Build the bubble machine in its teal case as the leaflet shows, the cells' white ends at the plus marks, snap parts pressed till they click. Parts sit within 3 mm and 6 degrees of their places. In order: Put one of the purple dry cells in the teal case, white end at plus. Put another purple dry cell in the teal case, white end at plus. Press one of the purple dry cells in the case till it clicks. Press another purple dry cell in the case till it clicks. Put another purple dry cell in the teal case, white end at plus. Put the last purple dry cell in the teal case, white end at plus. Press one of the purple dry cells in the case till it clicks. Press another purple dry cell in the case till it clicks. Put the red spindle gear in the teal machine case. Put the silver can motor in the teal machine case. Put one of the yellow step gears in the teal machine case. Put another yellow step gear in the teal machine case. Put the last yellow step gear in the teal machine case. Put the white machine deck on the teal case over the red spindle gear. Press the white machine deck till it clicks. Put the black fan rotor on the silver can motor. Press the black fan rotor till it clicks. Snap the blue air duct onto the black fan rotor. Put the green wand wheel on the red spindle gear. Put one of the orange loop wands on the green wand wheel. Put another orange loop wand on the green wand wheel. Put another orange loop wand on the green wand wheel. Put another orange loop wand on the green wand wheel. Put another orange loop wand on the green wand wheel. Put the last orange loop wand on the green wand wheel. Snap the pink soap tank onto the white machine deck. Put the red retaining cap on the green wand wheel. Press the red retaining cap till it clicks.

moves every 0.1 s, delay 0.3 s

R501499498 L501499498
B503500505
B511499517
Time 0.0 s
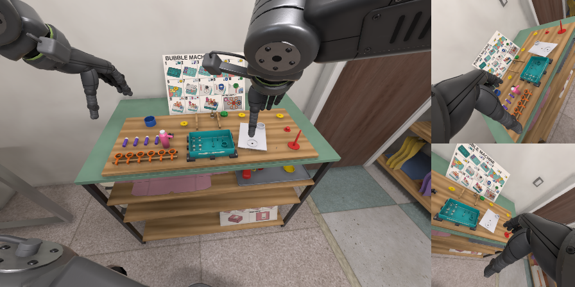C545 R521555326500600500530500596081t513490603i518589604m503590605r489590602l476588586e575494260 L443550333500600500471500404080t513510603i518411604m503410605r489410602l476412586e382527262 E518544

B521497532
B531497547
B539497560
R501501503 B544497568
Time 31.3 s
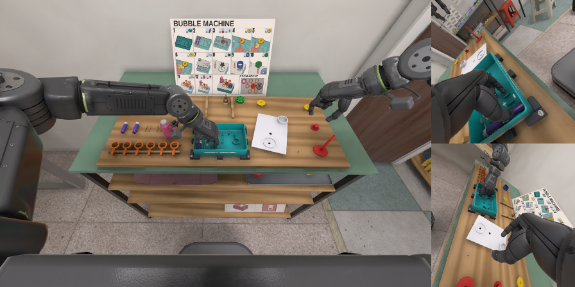C555 R572587336500600500414500550020t512517604i512562605m506537562r492534556l482533550e626543260 L492624335486599500401486499025t509488604i513438605m505463562r492467555l482467550e412552306 E500554

Lt506493501
L499504499t506492501
L499494499t507491501
L499481499t507490500
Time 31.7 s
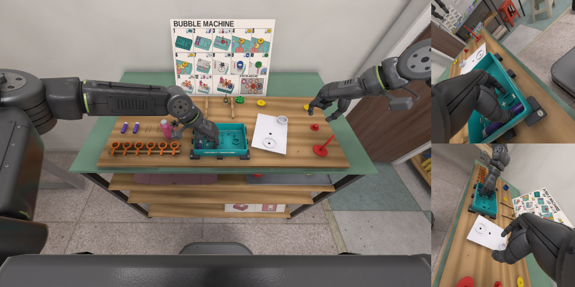C555 R572587336500600500414500550020t512517604i512562605m506537562r492534556l482533550e626543260 L492624335485599500401485499025t510488604i513438605m505463562r492467555l482467550e413552306 E500554

L498465499
L494453501500500498500t502497499
L479453506500500497500t497503500e481483488
L462459513500500497500t496505500e472489482
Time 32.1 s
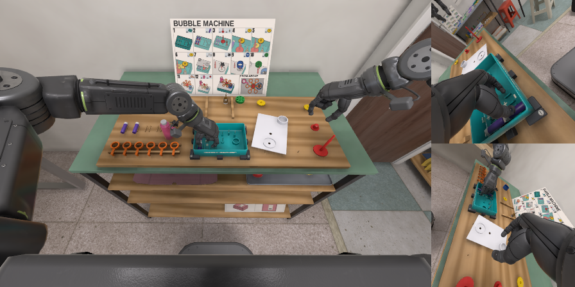C555 R572587336500600500414500550020t512517604i512562605m506537562r492534556l482533550e626543260 L491621335486599500401486499017t516481605i513438605m505463562r492467555l482467550e412552305 E500554

L448469520500500497500e469495479
L439477523500500497500e468501477
L436481524500500497500e472502478
L434483525499500497500e476503480
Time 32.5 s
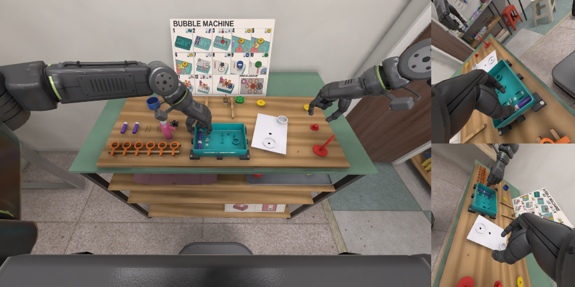C555 R572587336500600500414500550020t512517604i512562605m506537562r492534556l482533550e626543260 L482605339489599500401489499019t513483604i513438605m505463562r492467555l482467550e403546300 E500554

L434485525500500497500
L433488525
L434497525500500498500
L434507525500500498500
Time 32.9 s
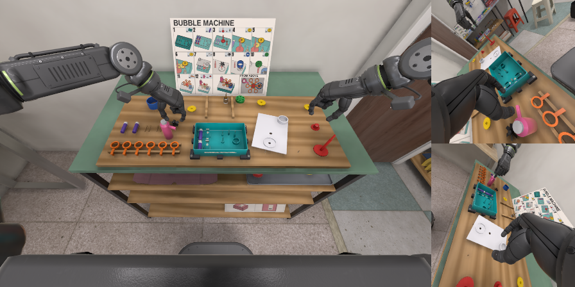C555 R572586336500600500414500550020t512517604i512562605m506537562r492534556l482533550e626543260 L461599347493600500400493499020t513484604i513438605m505463562r492467555l482467550e394547292 E500554

L439521524500500497500e499515500
L444534521e503516504
L451544518500500498500
L457548515500500498500
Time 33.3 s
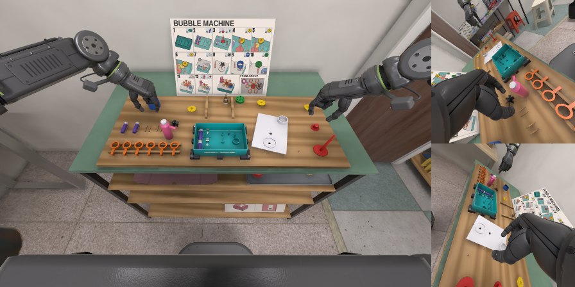C555 R572587336500600500414500550020t512517604i512562605m506537562r492534556l482533550e626543260 L440600355497600500400497499020t513484604i513438605m505463562r492467555l482467550e391550289 E500554

L467543511
L477533508
L487520504501500500500
hold
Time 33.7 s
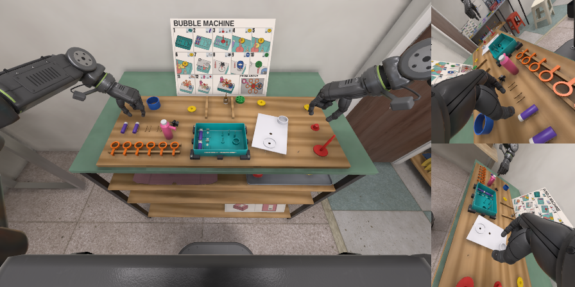C555 R572587336500600500414500550020t512517604i512562605m506537562r492534556l482533550e626543260 L426613360500600499400500499020t513484604i513438605m505463562r492467555l482467550e393555291 E500554

hold
hold
hold
hold
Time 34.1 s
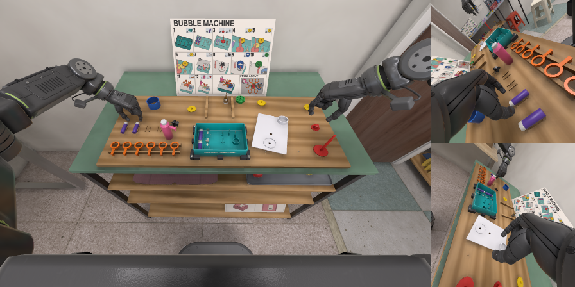C555 R572587336500600500414500550020t512517604i512562605m506537562r492534556l482533550e626543260 L422620362500600500400500499020t513484604i513438605m505463562r492467555l482467550e395560292 E500554

hold
L500507499t500495500i500505500
L500514499
L500518499t500495500i500505500
L500516499t500496500i500505500
L500510499t500496500i500505500
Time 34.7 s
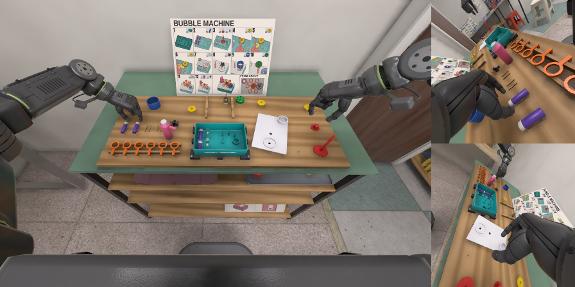C555 R572587336500600500414500550020t512517604i512562605m506537562r492534556l482533550e626543260 L422621362500600500400500499017t513481604i513440605m505463562r492467555l482467550e395561293 E500554

L500505499t500496500i500505500
Lt499496500i500505500
Lt499496500i500505500
Lt500496500i500501500
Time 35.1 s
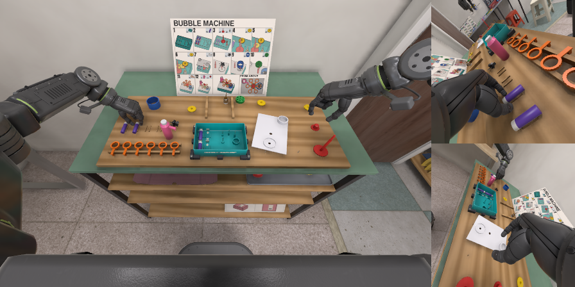C555 R572587336500600500414500550020t512517604i512562605m506537562r492534556l482533550e626543260 L422626362500600500400500499008t513476604i513447605m505463562r492467555l482467550e396564293 E500554

Lt500499500i500503499
Lt501494498i502508497m500500499
Lt501489496i502514495m500500497r500500498l501500498
Lt502485495i503516494
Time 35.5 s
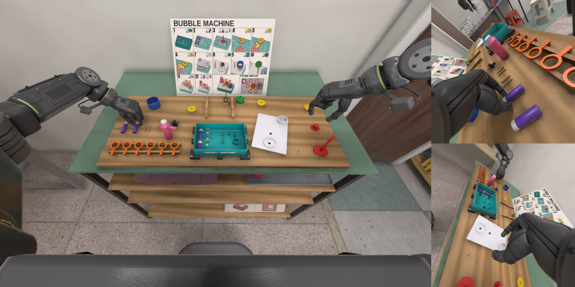C555 R572587336500600500414500550020t512517604i512562605m506537562r492534556l482533550e626543260 L422626362500600500400500499004t512473605i513448606m505463562r492467555l482467550e396564293 E500554

L500498498t501488496i502513496m500500497r500500497
L502490498500499501500t500493498i501508498m500500497l500500498
L505479497500499502500t501495498i501507498r500500498
L515465494500500504500m500500497r500500498l500500498e493478497
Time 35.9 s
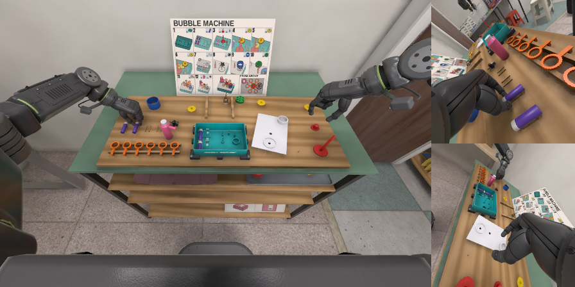C555 R572587336500600500414500550020t512517604i512562605m506537562r492534556l482533550e626543260 L422626362500600500400500499002t513472604i514450605m505463559r492467553l483467548e396564293 E500554

L526455490500500507500i501506498r500500498e492470496
L536449487500500509500t501492498i501507498m500500498r500499498l500499498e495467497
L542448485500500510500t501491498i501508498m500500498e499469500
L549454483500500510500t501489497i501509497r500499498e504472503
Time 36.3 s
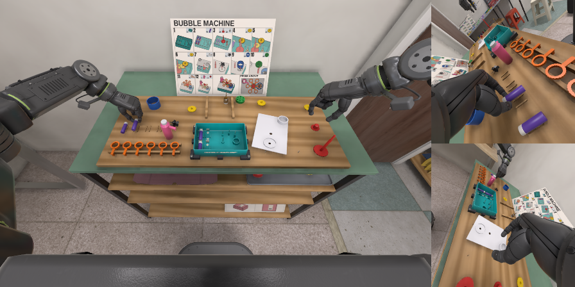C555 R572587336500600500414500550020t512517604i512562605m506537562r492534556l482533550e627543260 L426617361496600500400496499004t513473604i514451605m505463556r492467551l482467546e394558292 E500554

L555463481500500510500t501488497i502511496m500499498l500499499e511473509
L560476478499500510500t501487496i502513495e516476512
L563487477499500510500t501485495i502514494r500499499l500499499
L565498477499500510500
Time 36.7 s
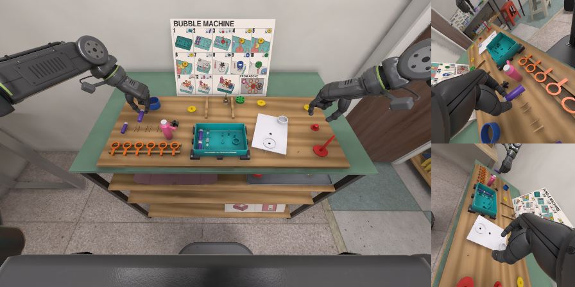C555 R572587336500600500414500550020t512517604i512562605m506537562r492534556l482533550e626543260 L441602356484599500401484499003t513473604i513451605m506463554r492466549l482466544e394548292 E500554

L566506477500500510500
L565514477500500510500t501490497i501509497r499499499l500500499e539490525
L563520478500500510500t502488496i502510496
L560528479500500510500t502487496i502512496
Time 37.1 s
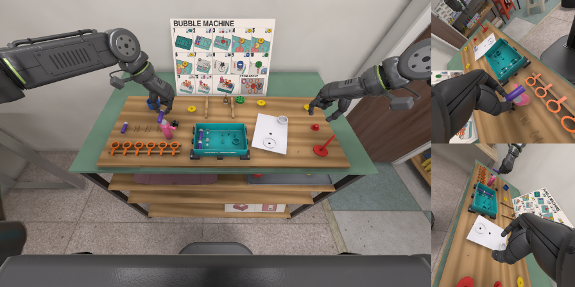C555 R572587336500600500414500550020t512517604i512562605m506537562r492534556l482533550e626543260 L462599349472596499404472499003t512472604i513451605m506462553r492465548l482465543e402542298 E500554

L555535480500501510500t502485495i502514495
L549539482501501509500
L541538485501500508500e546511517
L527534489e533510511
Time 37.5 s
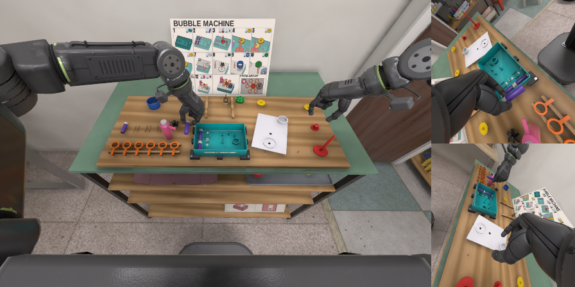C555 R572587336500600500414500550020t512517604i512562605m506537562r492534556l482533550e626543260 L481608343460592499408460499003t513472604i513451605m506462553r491464547l481465542e417541307 E500554

L514527494
L504517496
L500508498
Lt501490497i502509497
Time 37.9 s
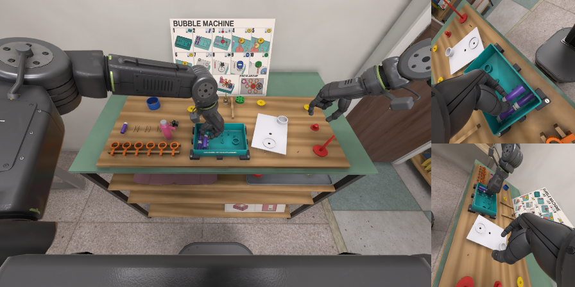C555 R572587336500600500414500550020t512517604i512562605m506537562r492534556l482533550e626543260 L492619339453588499412453499003t513472604i513451605m506462553r491464547l481465542e429544311 E500554

Lt501494498i501506498
Lm500500501r500500501l501500501
hold
Li501506498m500501501
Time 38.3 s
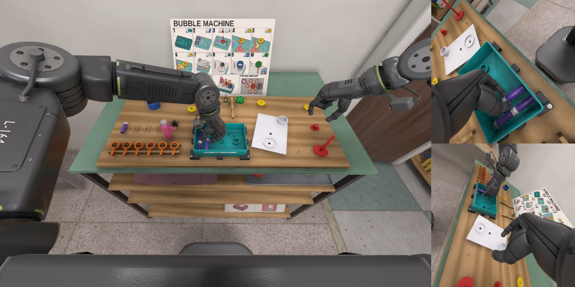C555 R572587336500600500414500550020t512517604i512562605m506537562r492534556l482533550e626543260 L493622339453588499412453499003t513472604i513450605m506462553r491464547l481465542e430545311 E500554

hold
hold
L498505499500499500500
L498510499500497500500
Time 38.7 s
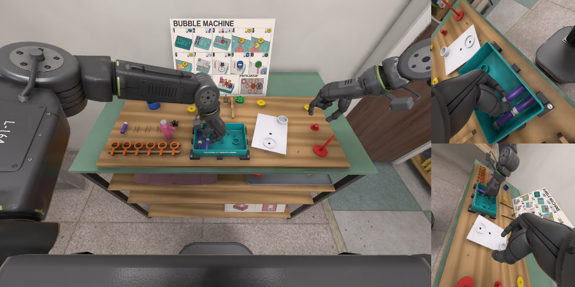C555 R572587336500600500414500550020t512517604i512562605m506537562r492534556l482533550e626543260 L493622339453588499412453499004t513473604i513450605m506463554r491464548l482465543e430545311 E500554

L498510499
hold
hold
hold
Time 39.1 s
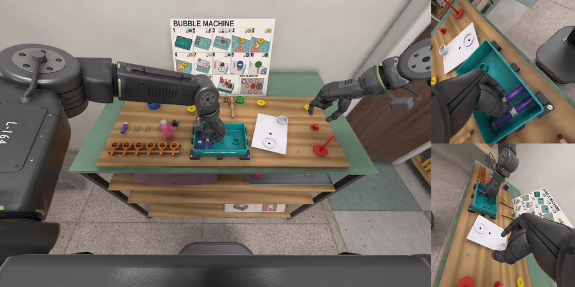C555 R572587336500600500414500550020t512517604i512562605m506537562r492534556l482533550e626543260 L492624339453588498412453497003t513473604i513450605m506463554r491464548l482465543e430547312 E500554

Lt500495499i500504499l500500501
L499501499t500498500i500501500l500500501
Lt500501500i500499500l500500499
Lt500501500i500498500l500500499
Lt500501500
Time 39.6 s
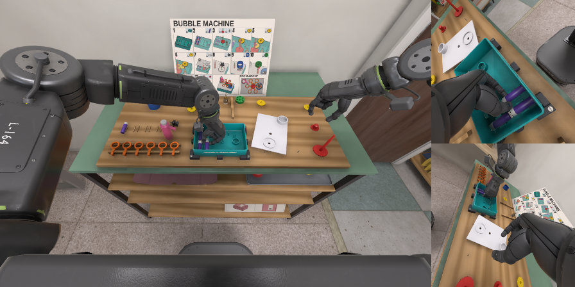C555 R572587336500600500414500550020t512517604i512562605m506537562r492534556l482533550e626543260 L492624339453588498412453497004t513474604i513451605m506463554r491464548l482465544e430547312 E500554

L499499499
L501491499
L503481499i500497501
L500471500500500499500i500498500
L493466501500500498500t501499500i500498500m500500501r500500501l501500501
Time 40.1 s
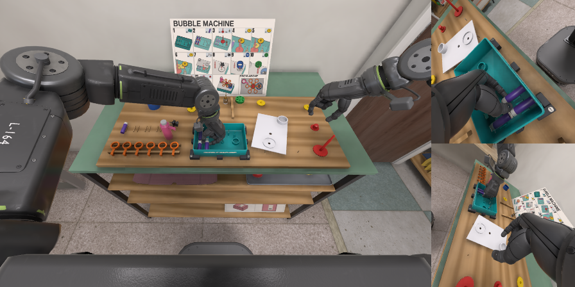C555 R572587336500600500414500550020t512517604i512562605m506537562r492534556l482533550e626543260 L493624339453588498412453497007t512476605i513449605m506463554r491464548l482465543e430547312 E500554

L478462503500500495500t500499500m500500502r500501504l500500501
L464460506500501493500i499499500m500501506r500500503l501502504e459484484
L451460508500501491500r500501505l500501503e449487478
L444463509500501491500m500499503r500502503e448492475
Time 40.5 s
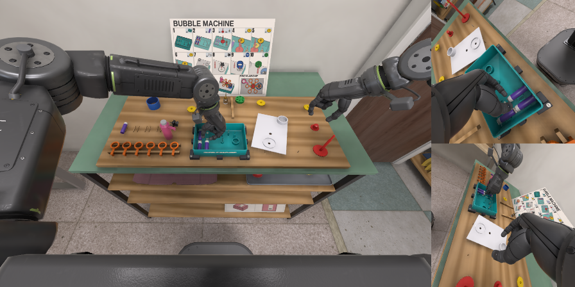C555 R572587336500600500414500550020t512517604i512562605m506537562r492534556l482533550e626543260 L491614340455589498411455497007t513475605i513447605m506463555r491465549l482465544e426542310 E500554

L439471509500500490500m500500502r500501503l500500501e447501472
L435480510500500490500l500500501e450505470
L432490510500500490500m500500502l500500501
L431498511500501491500r500500501l500500501
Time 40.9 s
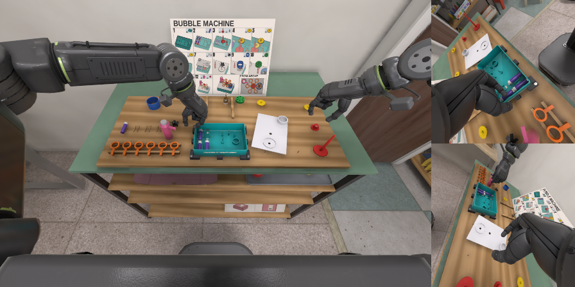C555 R572587336500600500414500550020t512517604i512562605m506537562r492534556l482533550e626543260 L475602343465594499406465497007t513475605i513446605m506463560r491466554l482466547e409539302 E500554

L432504511500501491500l500500501
L432508511500501491500
L433513511500500491500l501500501e477516478
L434518510500500491500
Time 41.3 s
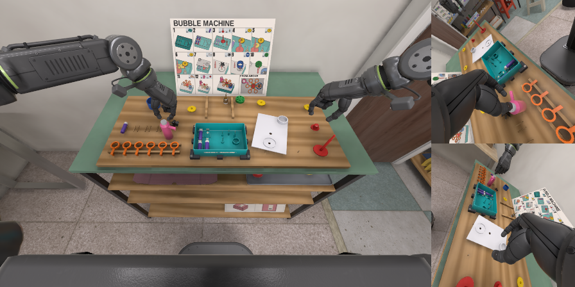C555 R572587336500600500414500550020t512517604i512562605m506537562r492534556l482533550e626543260 L453600346476597500403476498007t513475605i513446605m506463562r491466555l481466548e394543292 E500554

L436524510500500491500
L439529509500501491500
L443533509500501491500l500501501
L449535508500501491500
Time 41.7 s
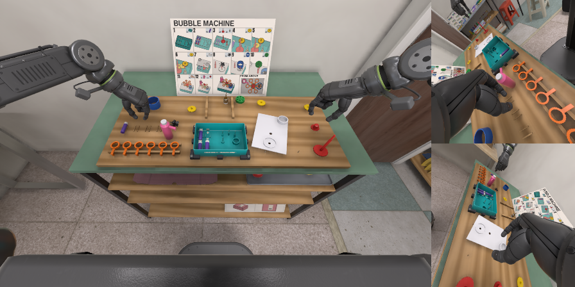C555 R572587336500600500414500550020t512517604i512562605m506537562r492534556l482533550e626543260 L432605350487599500401487498007t513475605i513446605m506463562r491466555l482466549e387549284 E500554

L460530506501500493500
L472523504501500495500
L485513501
hold
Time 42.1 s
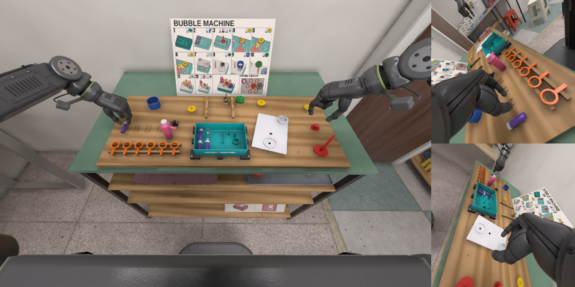C555 R572587336500600500414500550020t512517604i512562605m506537562r492534556l482533550e627543260 L415616353498600500400498499007t513475605i513446605m506463562r491466556l482467550e387557284 E500554

hold
hold
L500499499
hold
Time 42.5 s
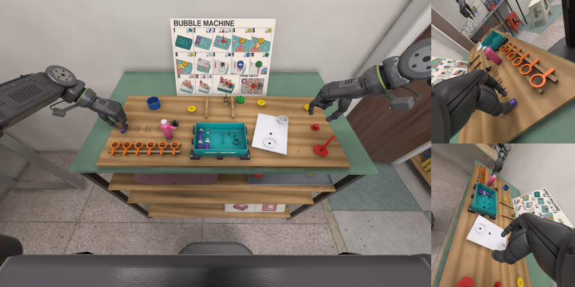C555 R572587336500600500414500550020t512517604i512562605m506537562r492534556l482533550e626543260 L411620353500600500400500499007t513475605i513446605m506463562r491466556l482467550e387559284 E500554

hold
L500506500t500503500i500497500e504499506
L500513500e505503506
L500516500t500503500
L500515499
L500509499
hold
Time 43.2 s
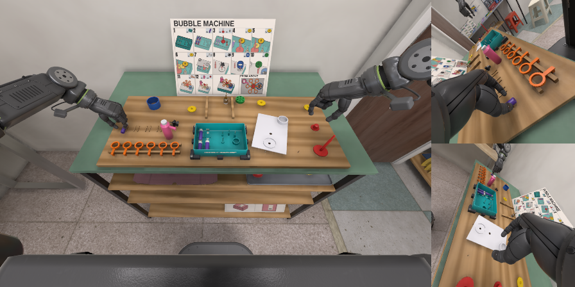C555 R572587336500600500414500550020t512517604i512562605m506537562r492534556l482533550e626543260 L411623354500600500400500499011t512477605i513444605m506463562r491466556l482467550e388560285 E500554

hold
hold
L500501499t500496500i500503500
Lt500494500i500505500
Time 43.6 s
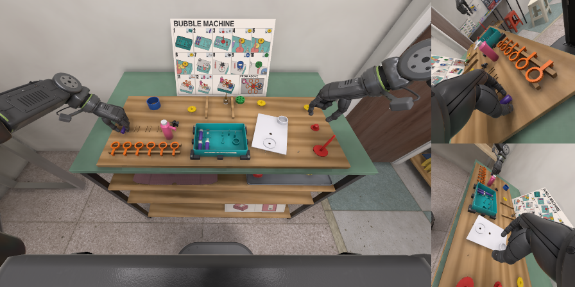C555 R572587336500600500414500550020t512517604i512562605m506537562r492534556l482533550e626543260 L411626354500600500400500499012t512478605i513444605m506463562r491466556l482467550e389561285 E500554

L500501499t500494500i500505500
Lt500495500i500505500
Lt500498500i500502500
Lt501494498i501506498r500500499
Lt501488496i502511496m500500497r500500497l501500498
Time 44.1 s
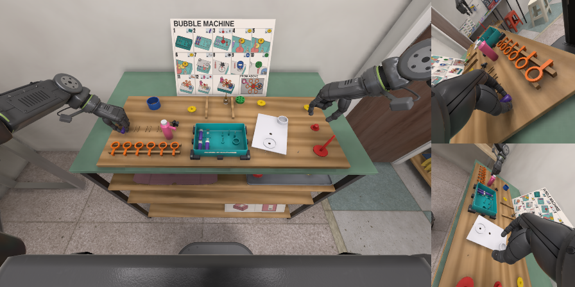C555 R572587336500600500414500550020t512517604i512562605m506537562r492534556l482533550e626543260 L411626354500600500400500499005t512473605i513448606m506463562r491466556l482467550e389561286 E500554

L501499499t502485494i503515494
L503490498i502514495
L507479498500500502500t501485495i502514495m500500497r500500498l501500498
L518465497500500504500t501488496i502512496r500500498
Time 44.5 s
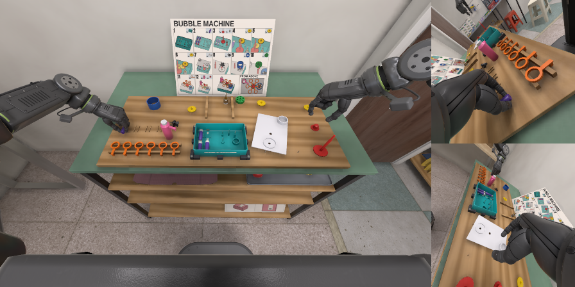C555 R572587336500600500414500550020t512517604i512562605m506537562r492534556l482533550e626543260 L411626354500600500400500499002t513471604i513449605m506463560r491466554l482467549e389561286 E500554

L530455495500500507500t500492498i501508498m500500497r500500498l500500498
Re499499502 L540449494500500508500t500493498i501507498m500500497r500500498l500500498e498472499
L546449493500500509500t501491497i501509497r500500498e502470502
L553456492500500509500t501489497i502510497m500500498r500500498l500499498
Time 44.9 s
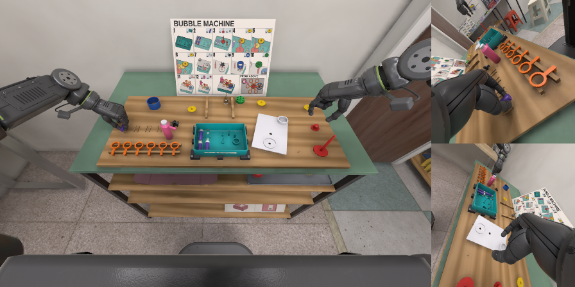C555 R572587336500600500414500550020t512517604i512562605m506537562r492534556l482533550e627543260 L414619353497600500400497499002t513471604i513450605m506463557r492466552l483467547e387557284 E500554

L559465492500500509500t501488496i502511496m500499498r500499498
L564478491499500509500t501486495i502513495
L568489491499500509500t502485495i502514495r500499499l500499499e526484526
L570500490500500509500t502487496i502512496r500499499e530487528
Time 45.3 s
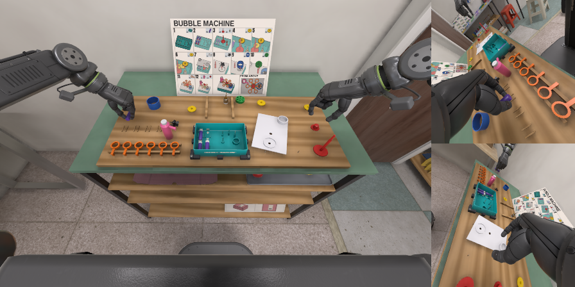C555 R572587336500600500414500550020t512517604i512562605m506537562r492534556l482533550e626543260 L429603352487599500401487499002t512471604i513450605m506463554r492466549l482467544e388548285 E500554

L570506490500500509500t502489497i502510497e536489531
L570510490500500509500t502488496i502512496r500499499l500499499e542490532
L570510490500500509500t502486495i502514495
L570512490501500509500i502515494
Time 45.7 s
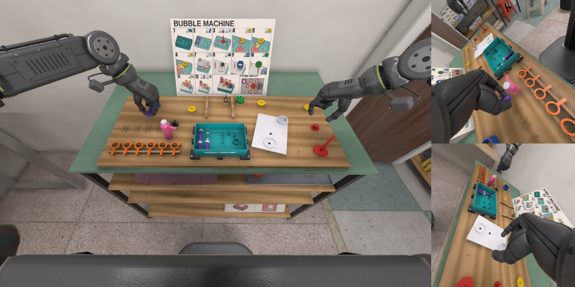C555 R572587336500600500414500550020t512517604i512562605m506537562r492534556l482533550e626543260 L451600349476597499403476499003t513471604i513450605m506462553r492465548l482466543e397543294 E500554

L569513490501500509500
L565519491501500509500e560500527
L559524491500500508500t502485495e558503522
L541532494500500507500e549509517
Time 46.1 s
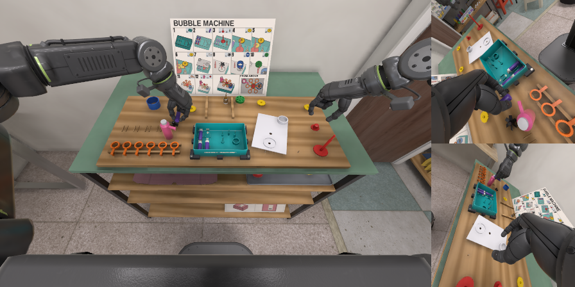C555 R572587336500600500414500550020t512517604i512562605m506537562r492534556l482533550e626543260 L474603347465594499406465499002t513471604i513450605m506462553r492464547l482465542e413540305 E500554

L523537496500500506500
L508536498501500504500
L501530498
L499519499
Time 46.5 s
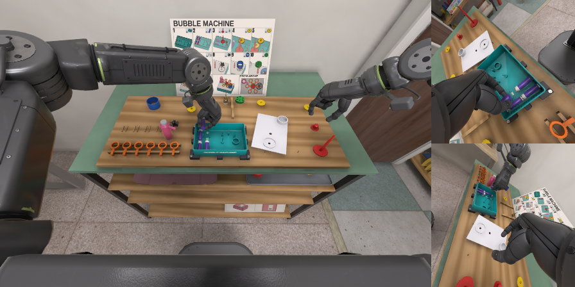C555 R572587336500600500414500550020t512517604i512562605m506537562r492534556l482533550e626543260 L491612345456590499410456499002t513471604i513450605m506462553r492464547l482465542e430542311 E500554

Lt501487496i502512496
L499503499t501492498i501507498
Lt501493498i501506498l500500501
Lm500501501r500500501
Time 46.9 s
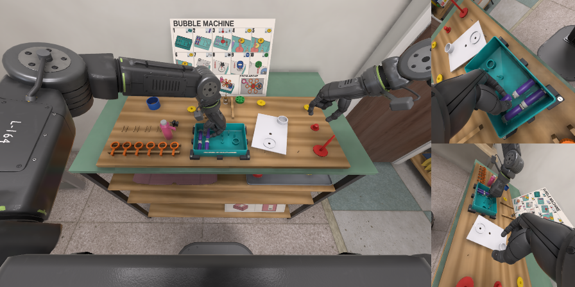C555 R572587336500600500414500550020t512517604i512562605m506537562r492534556l482533550e626543260 L493621344453588499412453499002t513471604i513450605m506462553r492464547l482465542e432547312 E500554

Lt501493498l501501501
hold
hold
L497503499500502500500
